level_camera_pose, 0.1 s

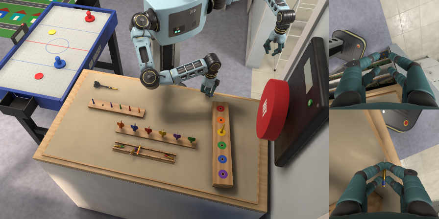R 233 1106 911, 3 100 -2, 62 -1 78, 0, tips 19 -3 130, 19 7 131, -19 9 131, -19 -11 131. L 604 1020 1143, 0 100 -1, 84 -1 -55, 16, tips 19 16 131, 19 -16 131, -19 -16 131, -19 16 131. Base. Camera 1142, 0 81 58, 100 0 0
R558776478503600498562499578000t500500500i500500500m500500500r500500500 L651755536500600499584499445016t500500500i500500500m500500500r500500500 B500500500

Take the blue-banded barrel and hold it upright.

R558773478t500506498i500489496m500487494r500512495 L651755536500600499584499445017t500501500m500501500
